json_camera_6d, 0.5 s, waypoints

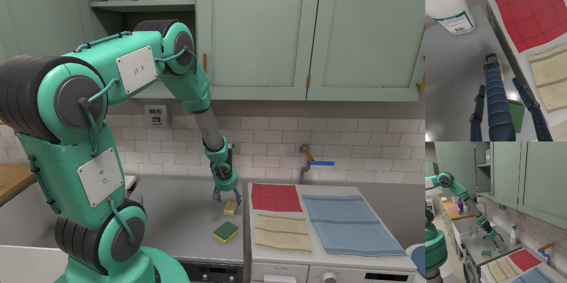R 81 255 1229, 16 63 76, 95 -30 4, 89. Camera 802, -1 -92 -38
{"arm": {"position": [0.081, 0.255, 1.229], "rotation": [-0.255, -0.720, 0.645, 0.953, -0.299, 0.042], "gripper": 0.089}}

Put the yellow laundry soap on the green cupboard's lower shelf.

{"arm": {"position": [0.090, 0.302, 1.286], "rotation": [-0.257, -0.726, 0.638, 0.953, -0.301, 0.041], "gripper": 0.089}}
